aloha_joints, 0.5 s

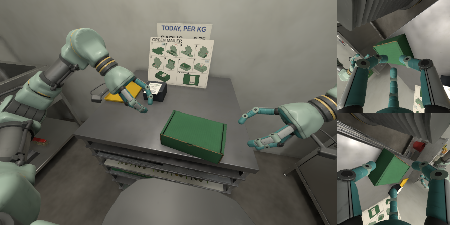R joints 121 65 -114 116 -59 72 108, 394 -181 994, -10 71 -70, 5 71 70, 90, tips 0 -53 146, 46 27 146, -47 26 146. L joints 79 52 -49 109 -96 111 109, 428 169 1026, -9 -64 -76, 10 76 -65, 30, tips 0 23 147, 20 -12 146, -20 -11 146. Torso joints 259. Base. Head 11 41. Camera 113 18 1301, 73 15 -67, 20 -98 0
[1.381, 0.912, -0.850, 1.894, -1.679, 1.932, 1.911, 0.21, 0.000, 0.023, 0.147, 0.020, -0.012, 0.146, -0.020, -0.011, 0.146, 2.111, 1.137, -1.996, 2.027, -1.023, 1.249, 1.882, 0.63, 0.000, -0.053, 0.146, 0.046, 0.027, 0.146, -0.047, 0.026, 0.146, 0.259, 0.000, 0.000, 0.000, 0.200, 0.722]

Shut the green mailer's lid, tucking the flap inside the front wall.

[1.381, 0.903, -0.863, 1.865, -1.686, 1.936, 1.889, 0.21, 0.000, 0.023, 0.147, 0.020, -0.012, 0.147, -0.020, -0.012, 0.147, 2.096, 1.120, -1.998, 1.999, -1.017, 1.251, 1.867, 0.64, 0.000, -0.054, 0.147, 0.045, 0.027, 0.146, -0.047, 0.026, 0.146, 0.259, -0.105, -0.047, 0.108, 0.199, 0.722]
